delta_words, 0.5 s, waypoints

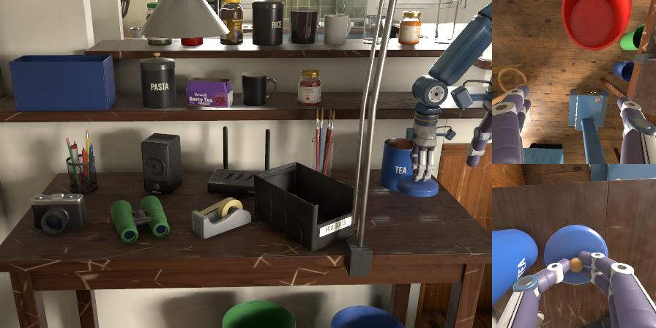R 476 545 1296, 0 100 0, 4 0 -100, 10, tips 0 -13 145, 12 14 146, -12 14 146. L 355 282 663, 0 100 0, -3 0 100, 126, tips 0 75 145, 12 -74 147, -12 -74 147. Camera 642, 0 37 93, 100 0 0

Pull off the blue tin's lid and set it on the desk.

R down 47 tipaway 0 close 10t500518491i500486494m500485494 L down 1 tipaway 0
